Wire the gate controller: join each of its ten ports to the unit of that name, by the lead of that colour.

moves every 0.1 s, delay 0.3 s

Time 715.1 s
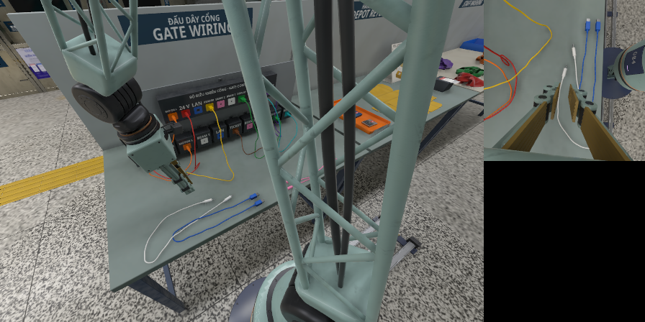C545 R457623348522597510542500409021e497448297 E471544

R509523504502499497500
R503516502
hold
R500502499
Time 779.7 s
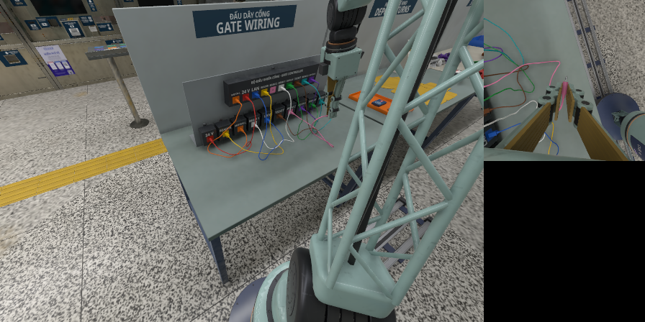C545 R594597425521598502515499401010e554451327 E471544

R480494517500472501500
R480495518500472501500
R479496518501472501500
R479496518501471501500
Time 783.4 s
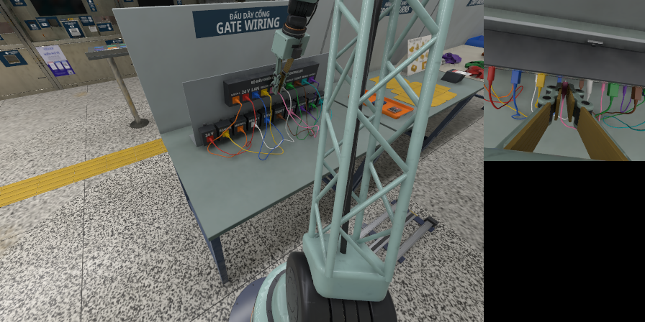C545 R545594475490598517586500550010e546463352 E471544

R493500510
hold
R495501506503499502500
hold
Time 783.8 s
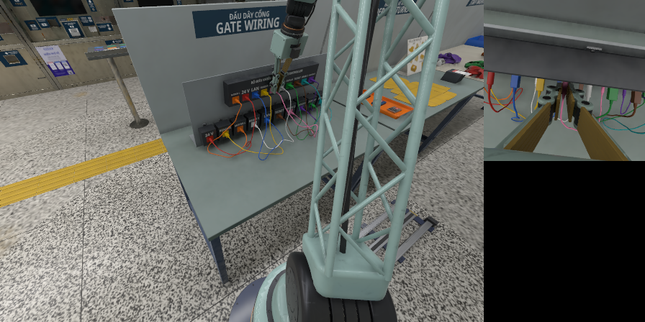C545 R543594476490598517586500550011e545464354 E471544

hold
R497501503
R498501501502500501510
R498501500
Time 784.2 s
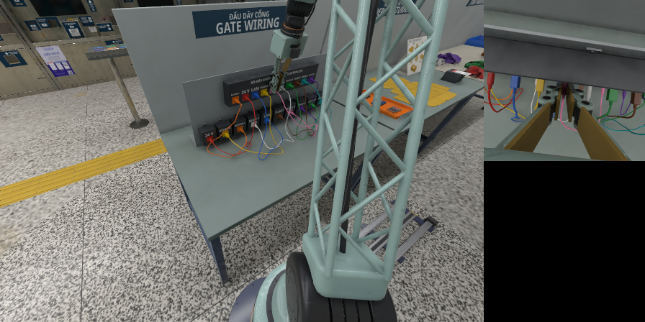C545 R543594477489598518586500551010e545464354 E471544

hold
hold
R501498500
R503491496
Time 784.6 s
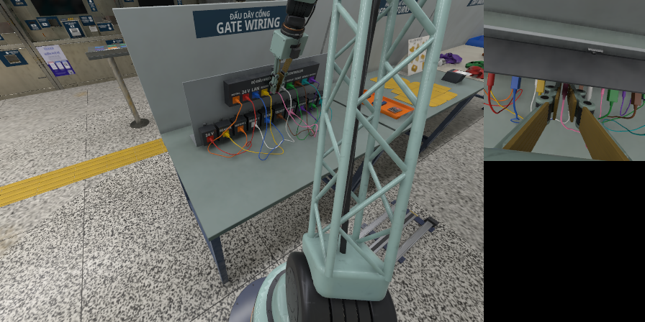C545 R543595476490598519586499550021e546464353 E471544

R506482492500500500540
R516474487499500500540
R526471484497500499540
R536472482496500498500
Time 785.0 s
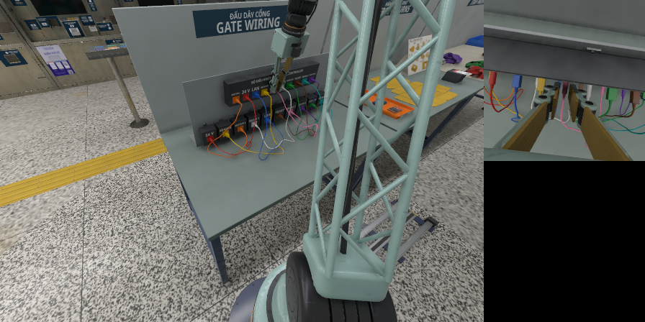C545 R544592475489597519586500551024e546463352 E471544

R540475482496500498500
R544478481495500497500
R544478481495500497500
R543478482495500497500
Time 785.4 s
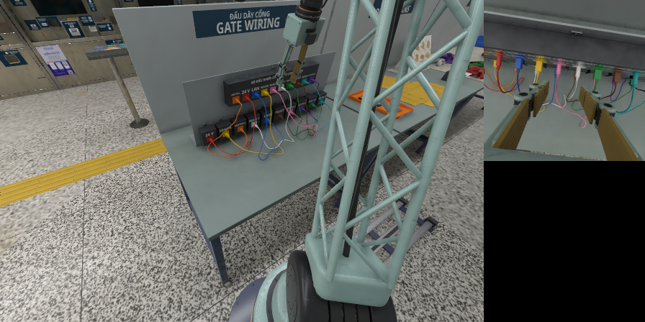C545 R556580468490598517586500551070e549459344 E471544

R544477481495500497500
R544477482495500496500
R543478482495500496500
R543478482495500496500
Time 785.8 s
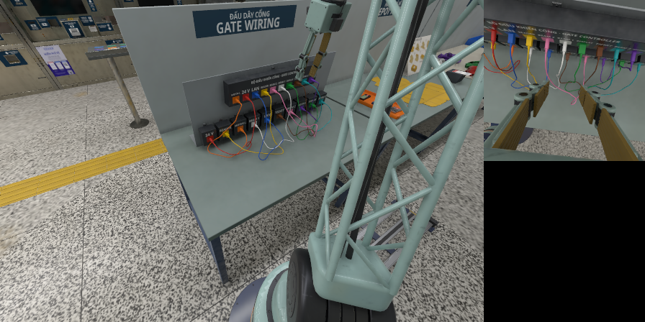C545 R575570460493599511586500551070e555457339 E471544

R543479482494501497500
R538481484495501497500
R533485487496500497500
R523488490496500497500
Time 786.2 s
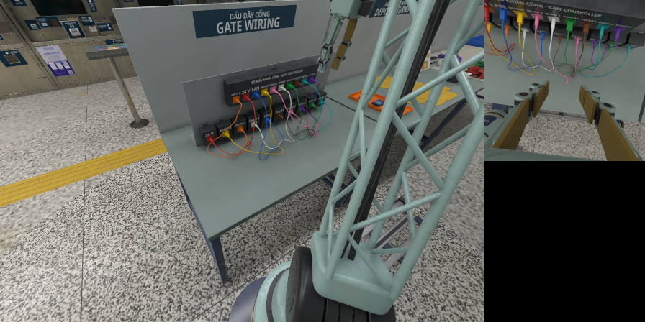C545 R593560452497600506586500551070e561456336 E471544

R517493494
R508497497
hold
hold
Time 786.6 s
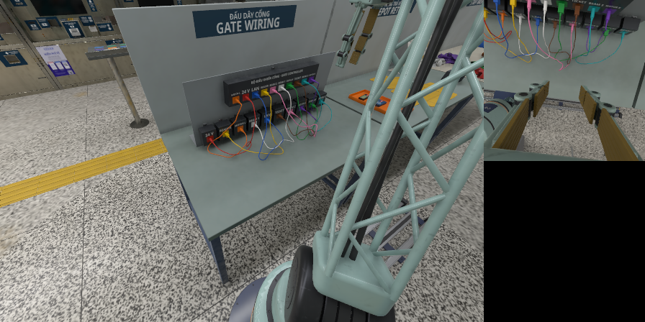C545 R606553446499600501586501550070e565456335 E471544

hold
hold
hold
hold
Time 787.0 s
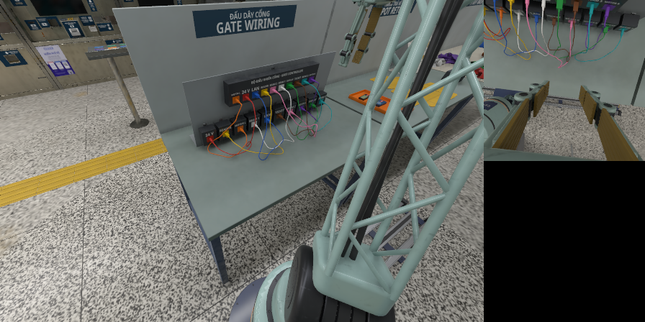C545 R607553446500600500586500550070e566457336 E471544

hold
hold
hold
hold
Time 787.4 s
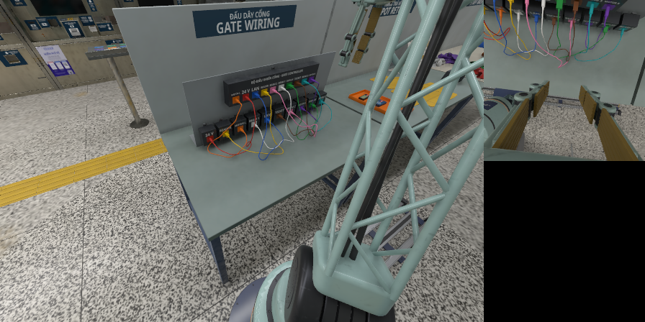C545 R607553446500600500586500550070e566457336 E471544

hold
hold
hold
hold
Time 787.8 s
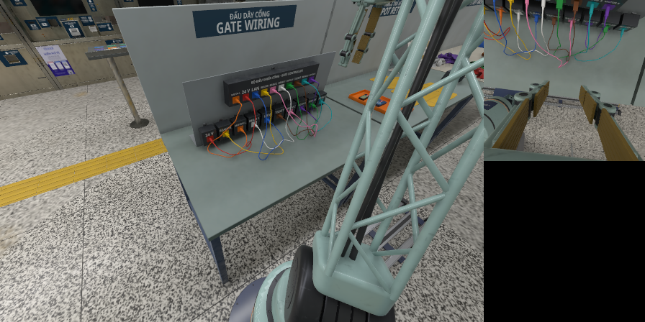C545 R607553446500600500586500550070e566457336 E471544

done
